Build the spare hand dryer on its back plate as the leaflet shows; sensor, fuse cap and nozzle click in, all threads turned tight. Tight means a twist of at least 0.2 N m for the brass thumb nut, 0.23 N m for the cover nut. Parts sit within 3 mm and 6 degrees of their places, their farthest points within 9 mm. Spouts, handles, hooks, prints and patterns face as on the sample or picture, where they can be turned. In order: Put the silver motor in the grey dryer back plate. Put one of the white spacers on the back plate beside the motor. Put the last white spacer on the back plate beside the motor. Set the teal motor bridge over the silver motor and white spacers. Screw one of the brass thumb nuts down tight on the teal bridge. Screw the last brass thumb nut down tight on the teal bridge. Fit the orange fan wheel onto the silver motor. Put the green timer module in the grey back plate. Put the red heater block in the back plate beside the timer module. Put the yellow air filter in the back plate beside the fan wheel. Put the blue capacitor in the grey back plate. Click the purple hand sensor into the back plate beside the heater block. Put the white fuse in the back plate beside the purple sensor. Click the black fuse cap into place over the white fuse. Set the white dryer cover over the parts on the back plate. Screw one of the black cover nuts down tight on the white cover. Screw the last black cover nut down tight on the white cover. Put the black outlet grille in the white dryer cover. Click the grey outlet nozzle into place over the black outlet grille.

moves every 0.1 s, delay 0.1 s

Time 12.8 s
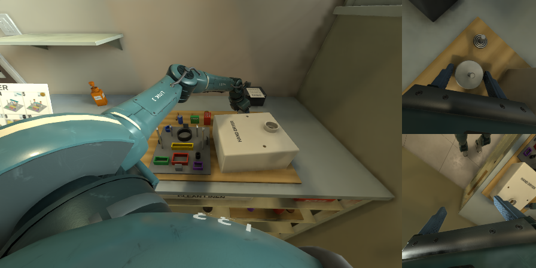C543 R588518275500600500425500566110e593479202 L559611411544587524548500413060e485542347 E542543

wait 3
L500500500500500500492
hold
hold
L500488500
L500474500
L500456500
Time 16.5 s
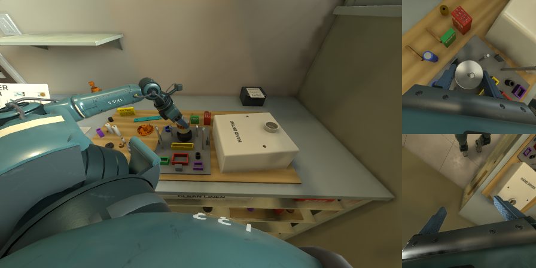C543 R588518275500600500425500566110e593479202 L481600373544587524549500413059e397553314 E542543

hold
L500501498
L501503497
L501505496
L501505496
L501505497
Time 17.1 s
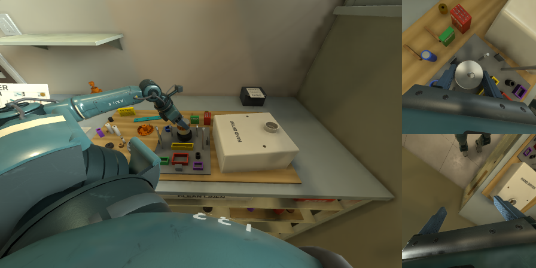C543 R588518275500600500425500566110e594479202 L481602372544587524548500413059e397553314 E542543

L500506499
L500510500e500493502
L500514500
L500514499
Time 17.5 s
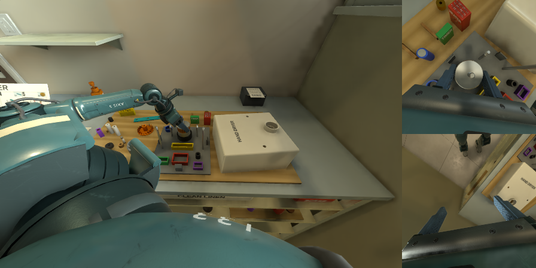C543 R588518275500600500425500566110e593479202 L481605372544587524549500413059e397550315 E542543

L500511500
L500506499
hold
hold
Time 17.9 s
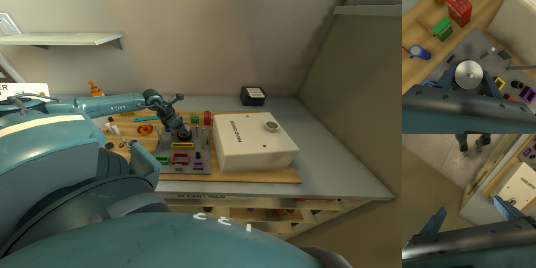C543 R588518275500600500425500566110e593479202 L482609372544587524549500413059e397550315 E542543

L500502500500500500510
hold
hold
hold
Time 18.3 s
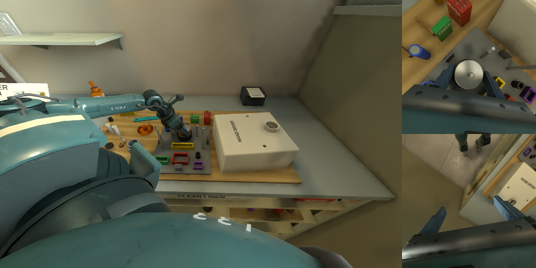C543 R588518275500600500425500566110e593479202 L482609372544587524549500413069e397550315 E542543

L500493500
L500482500
L498469500500500501500
L494458501
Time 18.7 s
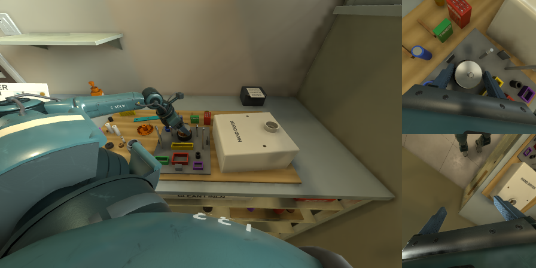C543 R588518275500600500425500566110e593479202 L481605372544587524549500413069e397550314 E542543

L481463502498501503468
L462481503497502505500
L449496505496503507500
L444503506496503508500e493509484
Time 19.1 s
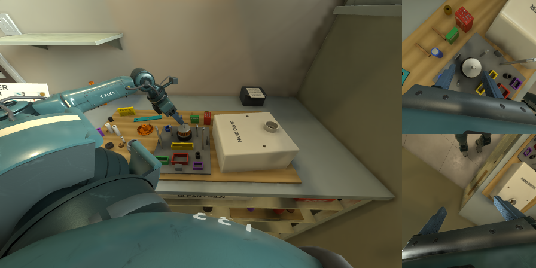C543 R588518275499600500425500566110e593479202 L470593372540589521547500412052e394552309 E542543

L445505506496503508500e494507486
L445506505496503508500e495504488
L444506505496503508500e495501489
L444505505497502508500e497500493
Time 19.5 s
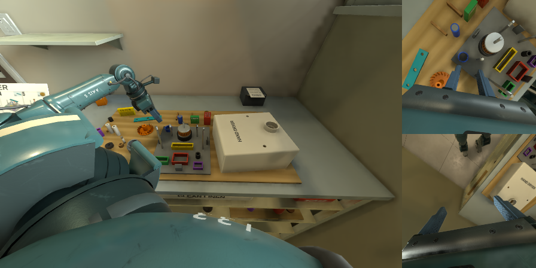C543 R588518275500600500425500566110e593479202 L450594374532594515543500410037e392555304 E542543

L445506505497502508500e498501495
L445506506497503509500e498498496
L445505506497503509500e499497499
L445505505497503509500e500497502
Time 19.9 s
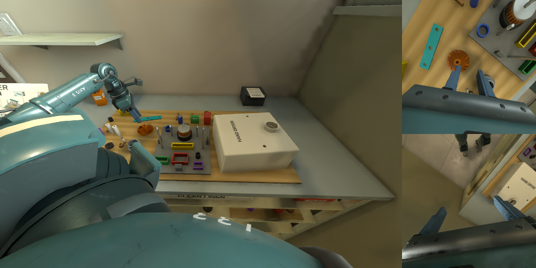C543 R588518275500600500425500566110e593479202 L423597377520598508539500408037e391554301 E542543

L445506505497503508500
L445506506497503508500
L447506505497502508500
L451507505497502508500
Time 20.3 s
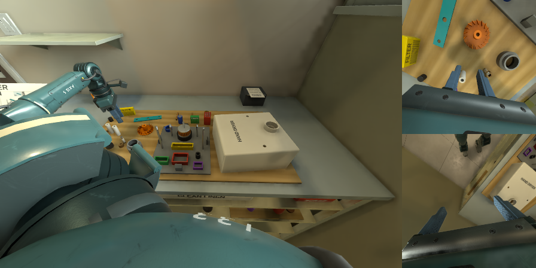C543 R588518275500600500425500566110e593479202 L400599379509600503535499406037e391551303 E542543

L460507504498502507500e503496508
L471506503499502505500e503501506
L483506502500501503500e501499504
L492507502500500502500e501499502
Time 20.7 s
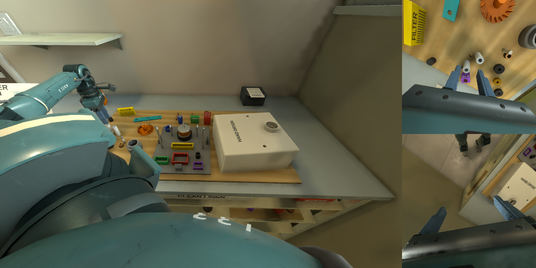C543 R588518275500600500425500566110e593480202 L385602380502600500532499405037e392550306 E542543

L498506501
hold
hold
hold
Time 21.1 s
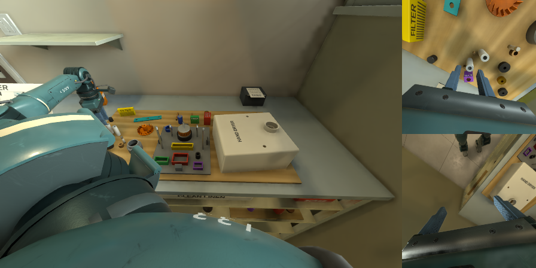C543 R588518275500600500425500566110e593479202 L384604380500600500532500405037e392551306 E542543

hold
hold
L500510499
L500519498
L500520499
